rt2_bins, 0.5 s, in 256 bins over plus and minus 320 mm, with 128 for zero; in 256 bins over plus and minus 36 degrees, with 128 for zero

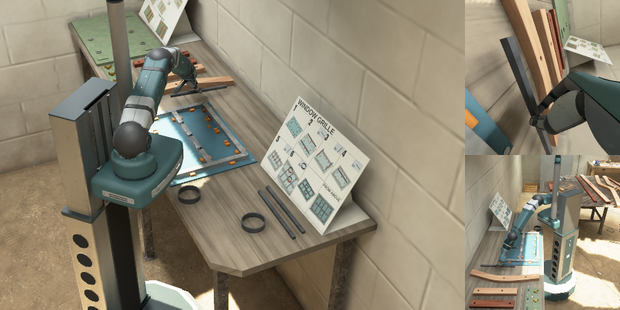R -90 767 37, 36 40 -84, -74 68 1, 0, tips 16 36 125, 16 58 126, 6 44 66. Base. Camera 953 -1321 1431, -31 74 -60, 92 39 0

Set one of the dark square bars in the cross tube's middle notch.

0 139 90 142 132 125 129 254 128 128 128 128 128 128 128 128 128 128 128 128
